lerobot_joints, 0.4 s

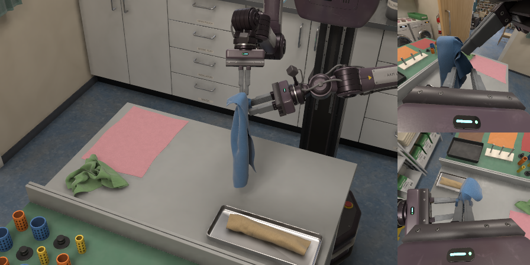R joints 17 -8 -7 116 19 -99 -33, 570 -141 1222, 54 22 -81, 37 -93 0, 3. L joints 40 25 -55 92 -30 -7 46, 563 -116 1168, 39 -86 -34, -91 -42 0, 34. Torso joints 944. Base. Camera 1772 272 2069, -71 -33 -62, -41 91 -1
{"right_j1.pos": 16.9, "right_j2.pos": -7.9, "right_j3.pos": -6.7, "right_j4.pos": 115.6, "right_j5.pos": 19.2, "right_j6.pos": -98.9, "right_j7.pos": -32.9, "right_grip.pos": 3, "left_j1.pos": 39.8, "left_j2.pos": 25.3, "left_j3.pos": -55.2, "left_j4.pos": 92.0, "left_j5.pos": -29.7, "left_j6.pos": -7.2, "left_j7.pos": 45.8, "left_grip.pos": 31, "t1.pos": 944.3, "forward.pos": 0.0, "left.pos": 0.0, "turn_left.pos": 0.0}

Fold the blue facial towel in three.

{"right_j1.pos": 16.9, "right_j2.pos": -8.0, "right_j3.pos": -6.7, "right_j4.pos": 115.6, "right_j5.pos": 19.2, "right_j6.pos": -98.9, "right_j7.pos": -32.9, "right_grip.pos": 5, "left_j1.pos": 39.8, "left_j2.pos": 25.2, "left_j3.pos": -55.2, "left_j4.pos": 92.0, "left_j5.pos": -29.7, "left_j6.pos": -7.2, "left_j7.pos": 45.8, "left_grip.pos": 31, "t1.pos": 944.3, "forward.pos": 0.1, "left.pos": 0.0, "turn_left.pos": 0.0}
